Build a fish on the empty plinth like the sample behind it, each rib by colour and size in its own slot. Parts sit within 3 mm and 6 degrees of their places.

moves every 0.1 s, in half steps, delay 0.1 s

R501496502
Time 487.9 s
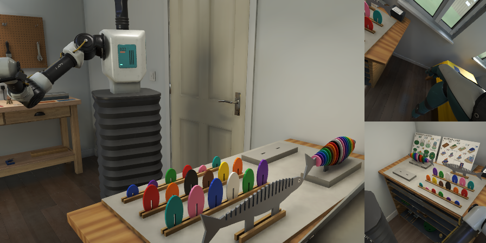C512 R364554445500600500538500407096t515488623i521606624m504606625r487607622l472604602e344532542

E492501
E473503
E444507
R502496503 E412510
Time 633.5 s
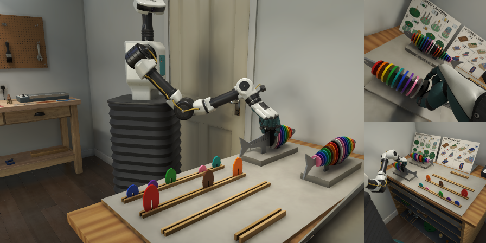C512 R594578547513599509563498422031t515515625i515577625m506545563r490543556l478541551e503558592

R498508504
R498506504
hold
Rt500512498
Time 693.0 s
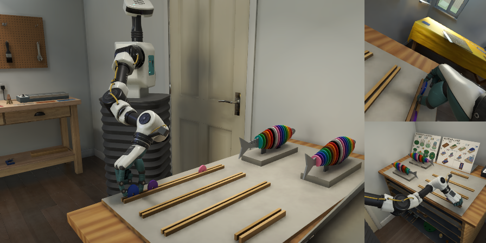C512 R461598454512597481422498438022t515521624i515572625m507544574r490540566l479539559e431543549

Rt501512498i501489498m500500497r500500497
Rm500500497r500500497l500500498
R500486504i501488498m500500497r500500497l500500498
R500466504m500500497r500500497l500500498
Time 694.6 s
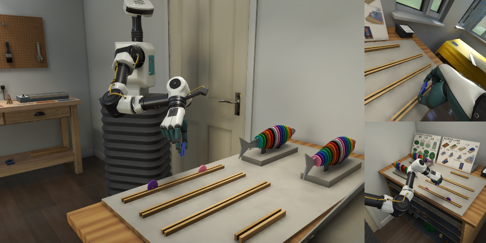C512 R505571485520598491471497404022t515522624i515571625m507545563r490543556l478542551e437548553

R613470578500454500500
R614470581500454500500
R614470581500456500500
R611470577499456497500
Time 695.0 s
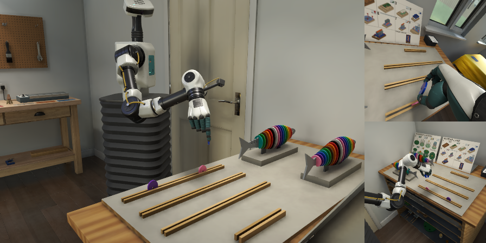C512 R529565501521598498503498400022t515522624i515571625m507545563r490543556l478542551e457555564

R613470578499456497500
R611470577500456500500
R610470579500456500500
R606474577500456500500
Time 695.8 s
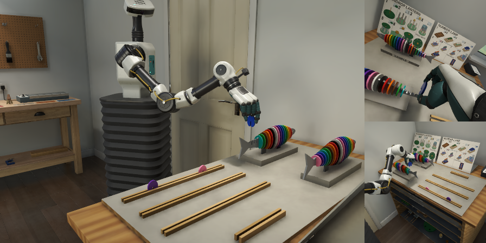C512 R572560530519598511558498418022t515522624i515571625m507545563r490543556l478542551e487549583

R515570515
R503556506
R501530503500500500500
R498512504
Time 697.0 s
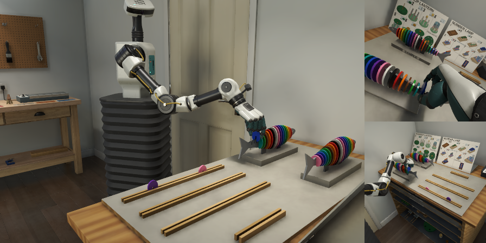C512 R576575533518598512562498421022t514522624i515572625m507545563r490543556l478542551e485552586

hold
R499496502501500498500
R500500500504500497500
R499502497504500497500
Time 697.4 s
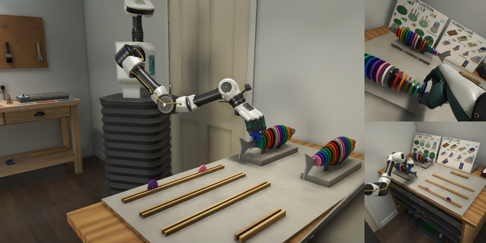C512 R576575532519597512562498421022t514522624i515572625m507545563r490543556l478542551e485552585

R498504499
R499506502
R500508504
R500508504
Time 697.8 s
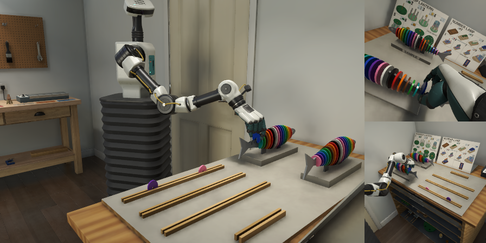C512 R576577532520597514562498421022t514522624i515572625m507545563r490543556l478542551e484552585

R498508504
R498508504
R498508504
R498508504
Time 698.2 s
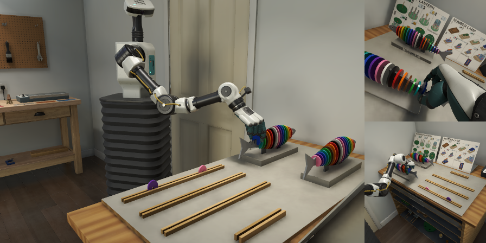C512 R576579532520597514562498421022t514522624i515572625m507545563r490543556l478542551e484552585

R498508504
R498506504
R498506504
R498504504
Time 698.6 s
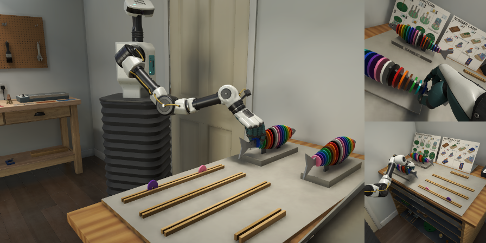C512 R576582532520597514562498421022t514522624i515572625m507545563r490543556l478542551e483553586

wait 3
Rt501506499i501494499
R499494502t500499500i500499500
Rt500498500i500502500
R499490502t500496500i500504500
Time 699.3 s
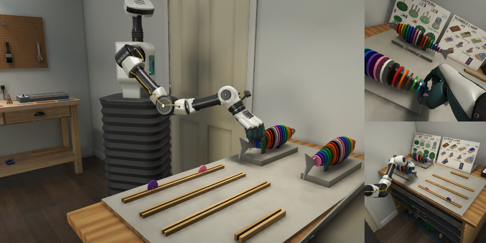C512 R576582532520597514562498421024t514520625i514573626m507545563r490543556l478542551e483553586

R496472503t500495500i500506500m500499503r500499502l500499501
R495450502t501496500m500500506r500497503l501498505
R488424496498504499500m500500506r500499505l500499503
R475410487500510500500m500500506r500499503l501498504
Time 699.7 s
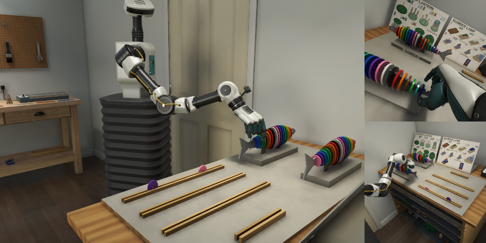C512 R575574532520597513561498421031t515516625i514578626m507544568r490541559l478540555e484552585

R450420471500520500500m500499505r500500502l501498503
R427448454500532500500t500502500i500498500m500499505r500499506l501499505
R403480440500542500500t500507499i501494499m500500502r500499504l500500503
R387502431500550500500t500501500i500499500m500500502r500500504
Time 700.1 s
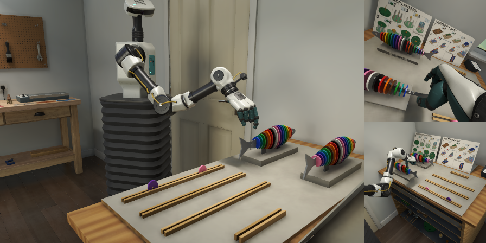C512 R561562523523597508543498410028t515517624i515576625m507543574r490540565l479539559e478553578

R378516426501554503500t500501500i500499500
R379518425501554503500t500498500i500501500
R379516425499554502500
R381516426499552502500
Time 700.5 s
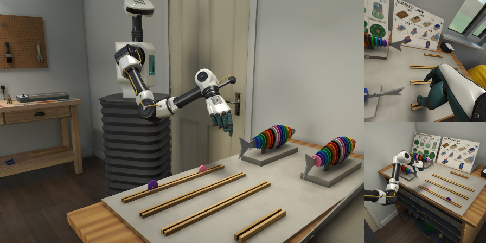C512 R537567506524597500506498400027t515518624i515575625m507543575r490540566l478539559e460556567

R381516426499554502500
R379516425499554502500
R379516425499554502500
R381514426500554500500
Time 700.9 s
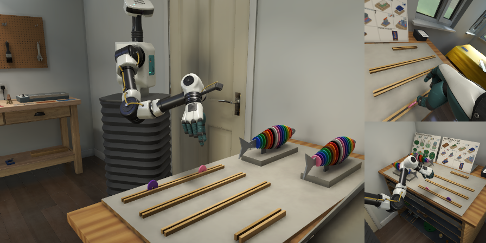C512 R512571490521597491468498405027t515518624i515575625m507543575r490540566l478539559e443552557

R379516425502554501500
R381516426501554503500
R388520429499552502500
R399526435499548502500
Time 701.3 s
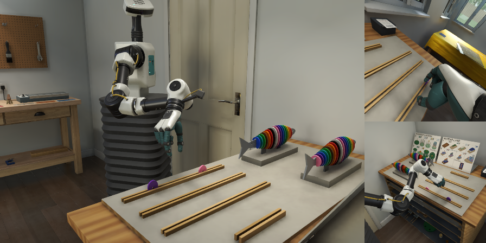C512 R487575474516597484435498424027t515518624i515575625m507543575r490540566l478539559e431543549

R422544452499536502500
R446560469499524502500
R473558486
R492544498500504500500
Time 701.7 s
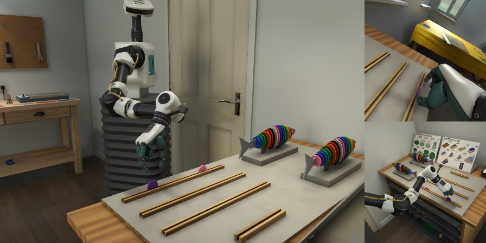C512 R475586466512597481422498438027t515518624i515575625m507543575r490540566l478539559e431544549

R501522503
hold
hold
hold
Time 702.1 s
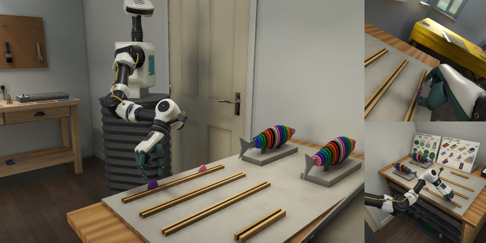C512 R475590466512597481422498438027t515518624i515575625m507543575r490540566l478539559e433545550

R499510502
R499526502
R500532504
R500526504t500505500i500496500
R501520503
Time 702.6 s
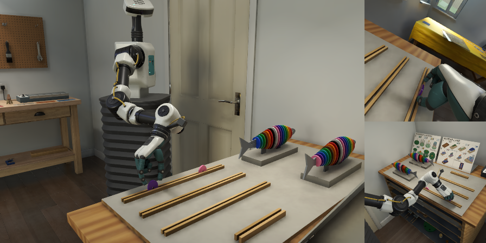C512 R475595466512597481422498438027t515518624i515575625m507543575r490540566l478539559e435548552

R501514503i500496500
R501506503t500504500i500496500
Rt501500500i500499500
Rt501504499i501495499m500500498r500500499
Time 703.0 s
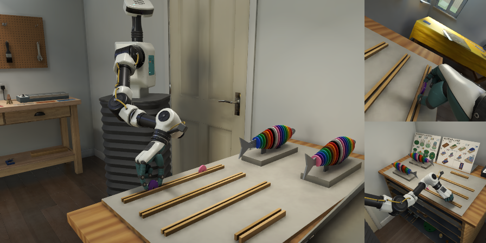C512 R475598465512597481422498438021t515522624i515572625m507543575r490540566l478539559e436549553

Rt500509498i501491498m500500497r500500497l501500497
Rt500511498i501490498m500500497
Ri501490498m500500497r500500497
Rm500500497r500500497l501501497
R498486504i501490498m500500497
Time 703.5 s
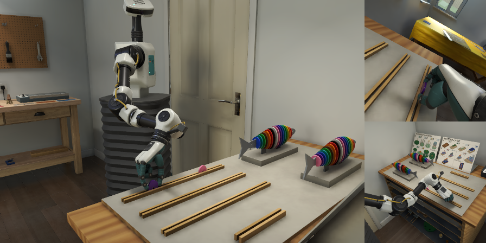C512 R475598465512597481422498438019t515523624i515571625m507544571r490540563l479539556e436549553

R498466504m500500497r500500497
R506438506497496501500m500500497r500500497l500500498
R519416515498490499500
R542416531500480500500m500500497r500501497l500500498
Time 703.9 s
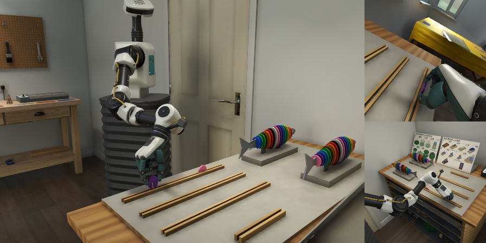C512 R476590466512597480423497437019t515523624i515571625m507544567r490540559l479540553e432545550

R572430552502466501500
R596448567502456501500
R610458574500450500500m500501498r499501499l500501499
R615462577500446500500
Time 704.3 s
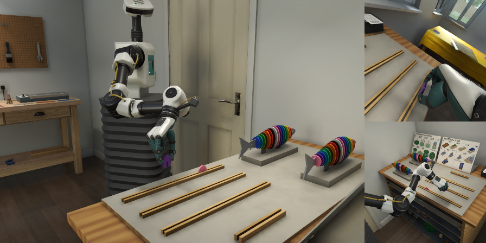C512 R492577477516597485441497419019t515523624i515571625m507544565r491541557l479540552e434547552

R617464578500444500500
R617464578500444500500r500502499l500501499
R617464578500446500500
R617462578500446500500
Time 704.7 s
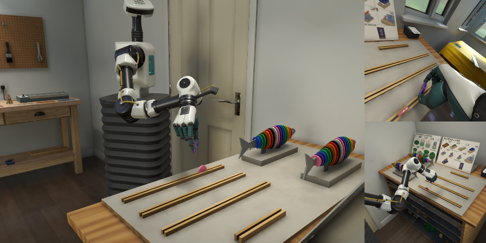C512 R516570493520598492477497403020t515523624i515571625m507545563r490543556l478541551e448554560

R617462578500444500500
R617462578500444500500
R616464580500446500500
R614464579500446500500
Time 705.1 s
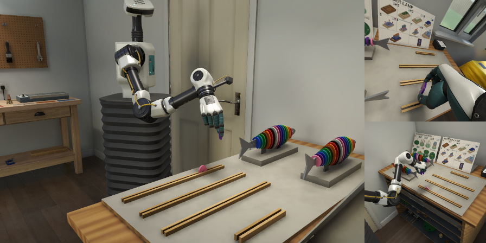C512 R541563509521598501516497401020t515523624i515571625m507545563r490543556l478542550e467555570

R612464575500448500500
R603480570501450498500
R591508564501456498500
R569542550501466498500
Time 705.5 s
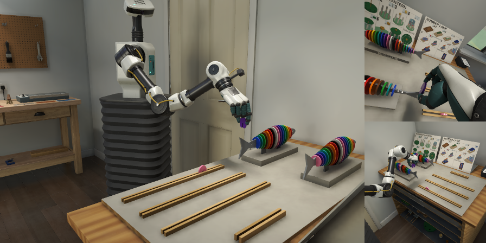C512 R564559524519598509550498414020t515523624i515571625m507545563r490543556l478542550e482550579

R544566532498478499500
R522572518500488500500
R505558507
R499534502
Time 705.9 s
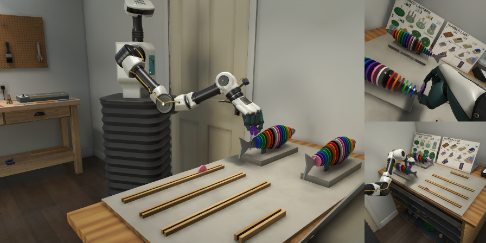C512 R573572530517598511562498422020t515523624i515571625m507545563r490543556l478542550e483552583

hold
hold
hold
hold
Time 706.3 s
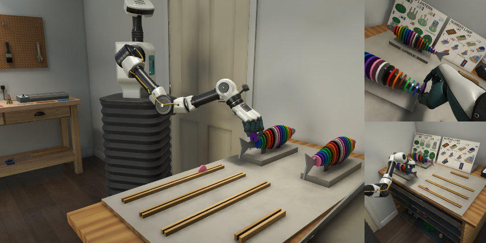C512 R572575530518598511562498422020t515523624i515571625m507545563r490543556l478542550e483553583

hold
R499498502501500498500
R499500502503502499500
R499504502
R498504504
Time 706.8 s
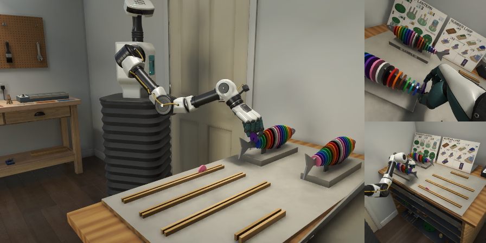C512 R573576530518598513561499421020t515523624i515571625m507545563r490543556l478542550e483552583

R498506504
R498506504
R499506502
R499506502
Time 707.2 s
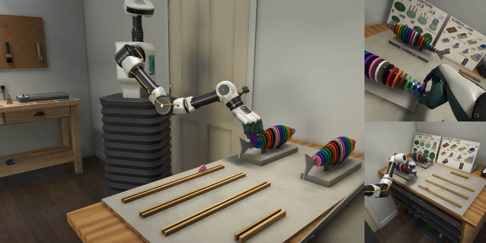C512 R573578530518598513561499421020t515523624i515571625m507545563r490543556l478542550e482553584

R498506504
R498508504
R498508504
R498506504
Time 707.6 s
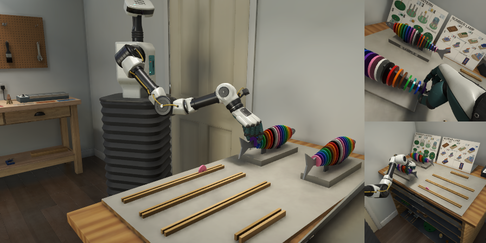C512 R573580530518598513561499421020t515523624i515571625m507545563r490543556l478542550e482554584

R498506504
R498506504
hold
hold
